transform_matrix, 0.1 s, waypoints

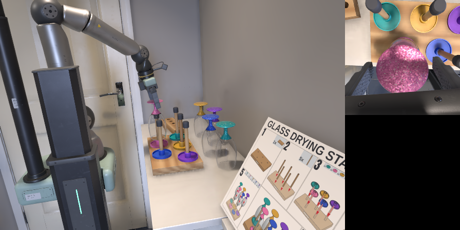R 157 -309 231, 2 -20 -98, -99 -11 0, 92. Base. Camera -923 -211 489, 95 -15 -28, -18 -98 -8
matrix: 0.105 -0.994 0.023 0.157 -0.974 -0.107 -0.200 -0.309 0.201 -0.002 -0.980 0.231; gripper: 0.092
base: 0.000 0.000 0.000

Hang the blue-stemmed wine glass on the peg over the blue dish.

matrix: 0.115 -0.993 0.025 0.156 -0.974 -0.118 -0.194 -0.319 0.195 -0.002 -0.981 0.261
base: -0.001 0.000 0.000
